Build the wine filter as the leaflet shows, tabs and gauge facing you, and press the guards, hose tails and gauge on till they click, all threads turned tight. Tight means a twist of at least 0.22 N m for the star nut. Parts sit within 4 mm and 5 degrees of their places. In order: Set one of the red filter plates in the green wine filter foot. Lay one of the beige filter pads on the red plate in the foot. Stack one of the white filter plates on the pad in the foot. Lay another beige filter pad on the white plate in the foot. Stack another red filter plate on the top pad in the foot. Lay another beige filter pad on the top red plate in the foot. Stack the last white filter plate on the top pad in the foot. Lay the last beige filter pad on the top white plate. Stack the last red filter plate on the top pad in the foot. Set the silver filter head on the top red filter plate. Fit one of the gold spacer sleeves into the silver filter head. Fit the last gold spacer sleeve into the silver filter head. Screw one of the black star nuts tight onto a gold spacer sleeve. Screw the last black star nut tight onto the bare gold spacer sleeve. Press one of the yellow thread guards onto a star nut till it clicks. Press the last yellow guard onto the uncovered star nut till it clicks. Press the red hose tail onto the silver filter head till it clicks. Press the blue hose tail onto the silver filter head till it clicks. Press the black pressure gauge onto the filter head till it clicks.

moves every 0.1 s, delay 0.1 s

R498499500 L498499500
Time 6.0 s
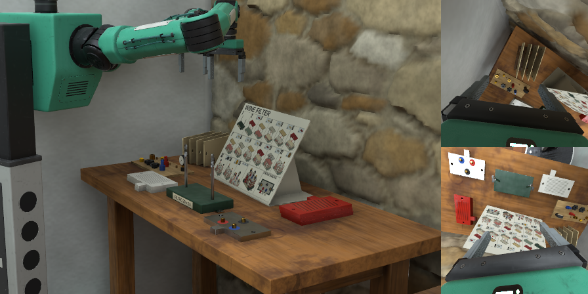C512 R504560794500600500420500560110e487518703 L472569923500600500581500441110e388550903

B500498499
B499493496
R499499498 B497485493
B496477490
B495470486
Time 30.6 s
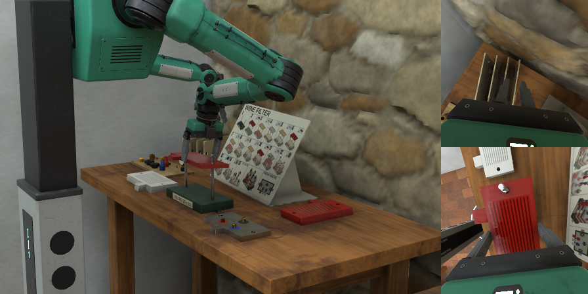C512 R485622772483598508585510552099e539548689 L501616908528589536579500439024e404544846

hold
R501505499501500499500 L500502495
R501512499 L500507491
R501523499502500497500 L500515489
R500531499503500496500 L499521491
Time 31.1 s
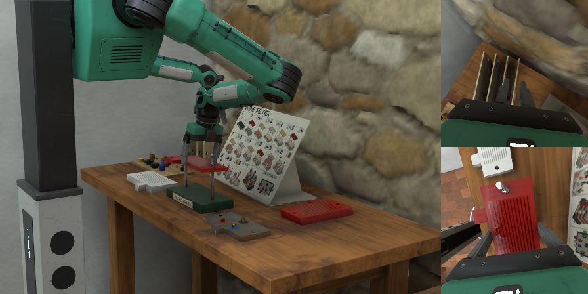C512 R485626772483598509585510552099e538549689 L501617906528589536579500439024e404545846

R499536499503500495500 L499526494
R499536498503500496500 L500528497
R499529498503500497500 L500524498
R499521498 L500518498
R498511498501500499500 L499510498
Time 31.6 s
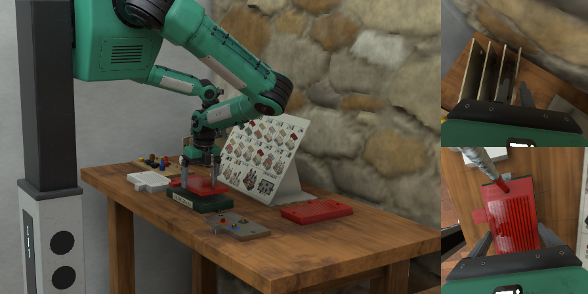C512 R485644772491599513585501553099e532557689 L501631904528589536579500439024e408551842

R499505498 L499506498
hold
hold
hold
R499499499500500500511 L499498498500500500476
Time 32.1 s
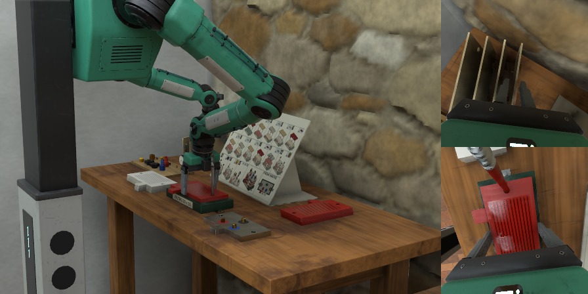C512 R485648772492599514585499553099e531559689 L501635904528589536579500439024e409552841

hold
hold
hold
hold
hold
R500491498 L499492499
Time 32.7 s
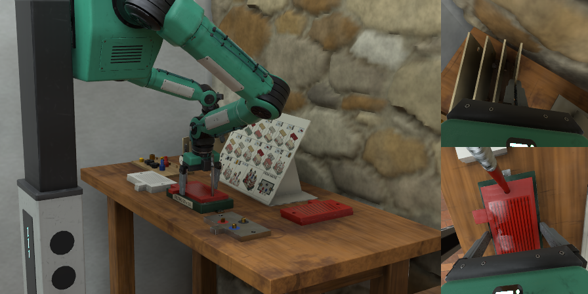C512 R485648772492599514585500553110e531559689 L501635904528589536579500439003e409552841

R500481498 L499483499
R501466499 L499471498501501500500e493488510
R502454498500501500500 L499463495501502500500
R509450495499504500500e520475497 L496457487502506500500
R518452491499509500500 L492457478503511499500
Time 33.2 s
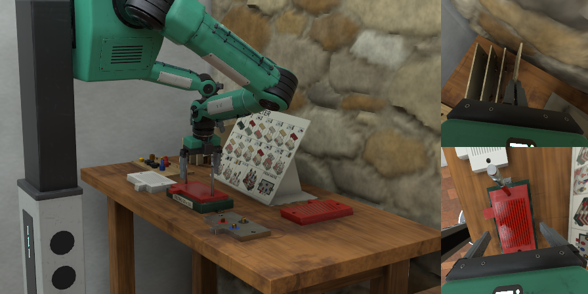C512 R486632772492599514586500552110e536553688 L501622903529589536578500437003e404548845

R527454489499514500500 L488459468505516498500
R534459485498517500500 L487460460507520497500
R539463484498519500500 L486461456508522497500
R541467483498520500500 L485461455509523497500
R544478482498522499500 L486461455510522497500
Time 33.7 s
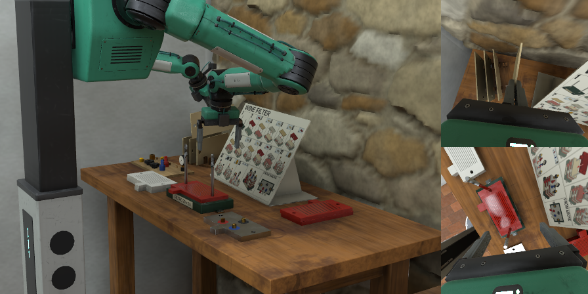C512 R502609765496599514597501525110e547541678 L494601885544583535553507416003e382537850

R548491481498524499500 L487462455511522496500
R549506480499524500500 L487468453512522496500
R548517480499524499500 L487477450514523496500
R547524481500524499500 L488490447516524495500
R547527481500524499500e499506479 L488501445517524494500
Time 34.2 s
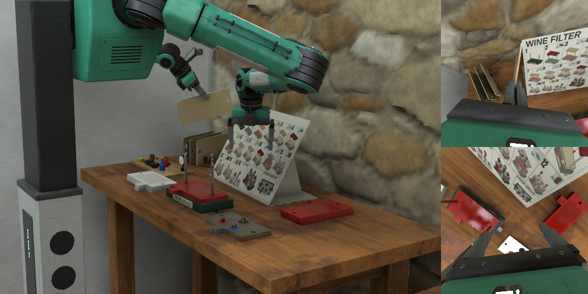C512 R528610755503599512598500480110e552539662 L487585860563571530517526405003e363524850

R546529481500523499500 L489508443519523494500
R547529481501523499500 L490510441520522494500
R546529481501524499500 L492510441521522494500e494514493
R546527481501524498500 L493509441522521493500e496519492
R546527481502523498500 L495509441523519492500
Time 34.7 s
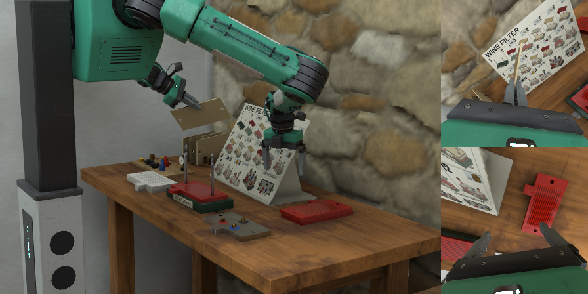C512 R553625746508599510580499440110e550543652 L481590829581554522483559421003e355526846

R545528481502522498500 L496509441523518492500
R539526484502519499500 L498509441524517491500
R530524487502516499500 L499509441525516491500
R518517493501510499500 L500509441525514490500
R507511496500504499500 L500509441523512491500e508540477
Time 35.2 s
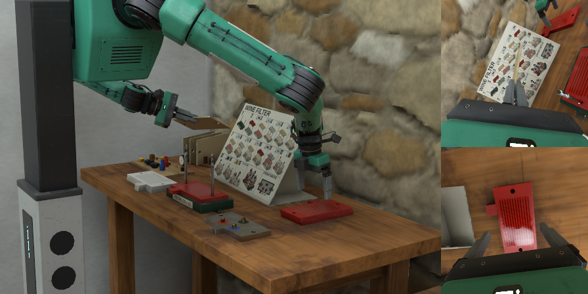C512 R574640737514599509554500416110e547549649 L480595798594531513476589461003e354544838

R502504499 L500509441519509492500e511539476
L501510443514507494500
L501511451508504497500
R499499499 L501511463504502499500
L500511478
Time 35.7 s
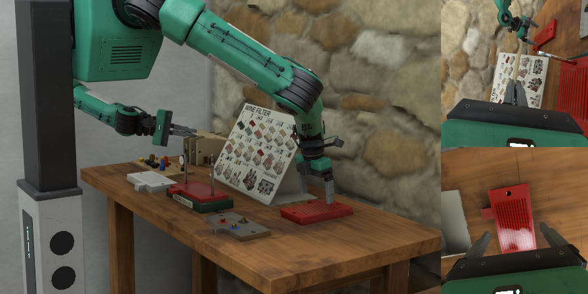C512 R575642737515599509552500415110e546550650 L481600769598518508483598489003e358564824

L499509491
L499507498
L499504500
hold
L499500500
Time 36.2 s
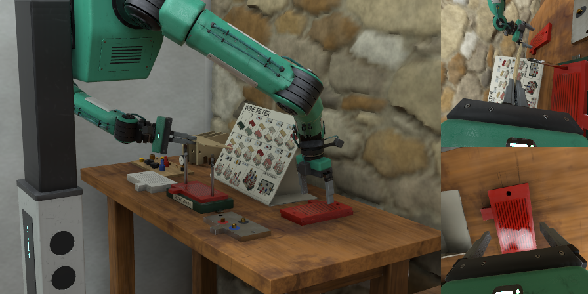C512 R575642737515599509552500415110e546550650 L481605765598518507483598490003e359569819

hold
hold
hold
hold
L499500500
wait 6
L495505497500500499500
L491511495500499498500
L492510496
